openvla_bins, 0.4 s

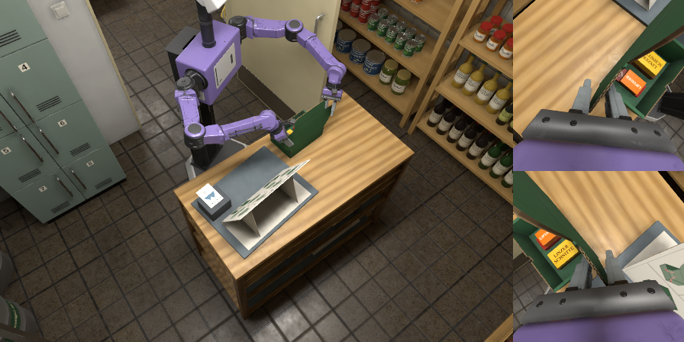R 161 -145 1927, 54 41 74, 17 81 -57, 28. L 368 -299 2020, -11 88 46, -95 -24 23, 28. Base. Camera 2583, -2 -53 -85

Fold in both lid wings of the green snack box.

122 119 135 127 164 169 65 118 122 134 117 100 81 65 128 128 128
